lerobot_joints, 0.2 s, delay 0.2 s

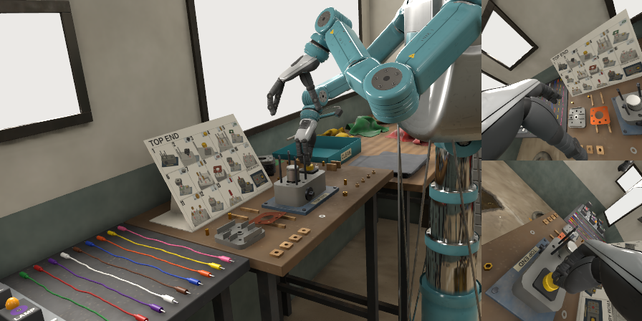R joints 38 41 -67 96 59 -44 -13, 413 -122 112, 0 0 -100, 50 87 0, 0, tips 15 44 123, 22 49 125, 6 47 124. L joints 47 26 -48 124 25 -108 57, 433 118 329, 0 0 -100, -100 0 0, 96, tips 15 12 123, 21 -106 124, 4 -106 125. Torso joints 510. Base. Camera 410 1212 498, 16 -95 -26, -99 -14 -10
{"right_j1.pos": 38.4, "right_j2.pos": 40.6, "right_j3.pos": -66.7, "right_j4.pos": 96.2, "right_j5.pos": 58.6, "right_j6.pos": -43.6, "right_j7.pos": -13.3, "right_grip.pos": 0, "right_thumb_x.pos": 14.8, "right_thumb_y.pos": 44.0, "right_thumb_z.pos": 122.9, "right_index_x.pos": 21.6, "right_index_y.pos": 49.4, "right_index_z.pos": 125.0, "right_middle_x.pos": 6.3, "right_middle_y.pos": 47.4, "right_middle_z.pos": 123.8, "left_j1.pos": 46.8, "left_j2.pos": 26.4, "left_j3.pos": -47.8, "left_j4.pos": 124.2, "left_j5.pos": 25.2, "left_j6.pos": -108.1, "left_j7.pos": 57.2, "left_grip.pos": 100, "left_thumb_x.pos": 15.2, "left_thumb_y.pos": 12.0, "left_thumb_z.pos": 123.1, "left_index_x.pos": 21.2, "left_index_y.pos": -105.7, "left_index_z.pos": 124.2, "left_middle_x.pos": 4.1, "left_middle_y.pos": -106.2, "left_middle_z.pos": 125.3, "t1.pos": 510.3, "forward.pos": 0.0, "left.pos": 0.0, "turn_left.pos": 0.0}

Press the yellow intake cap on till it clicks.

{"right_j1.pos": 37.7, "right_j2.pos": 39.8, "right_j3.pos": -67.3, "right_j4.pos": 93.7, "right_j5.pos": 58.9, "right_j6.pos": -42.1, "right_j7.pos": -14.9, "right_grip.pos": 0, "right_thumb_x.pos": 20.5, "right_thumb_y.pos": 79.1, "right_thumb_z.pos": 101.6, "right_index_x.pos": 17.8, "right_index_y.pos": 31.1, "right_index_z.pos": 115.4, "right_middle_x.pos": 3.6, "right_middle_y.pos": 31.7, "right_middle_z.pos": 113.2, "left_j1.pos": 46.9, "left_j2.pos": 26.2, "left_j3.pos": -47.9, "left_j4.pos": 123.8, "left_j5.pos": 25.3, "left_j6.pos": -108.1, "left_j7.pos": 57.1, "left_grip.pos": 100, "left_thumb_x.pos": 15.2, "left_thumb_y.pos": 12.0, "left_thumb_z.pos": 123.1, "left_index_x.pos": 21.2, "left_index_y.pos": -105.7, "left_index_z.pos": 124.2, "left_middle_x.pos": 4.1, "left_middle_y.pos": -106.2, "left_middle_z.pos": 125.3, "t1.pos": 509.7, "forward.pos": 0.0, "left.pos": 0.1, "turn_left.pos": 0.0}
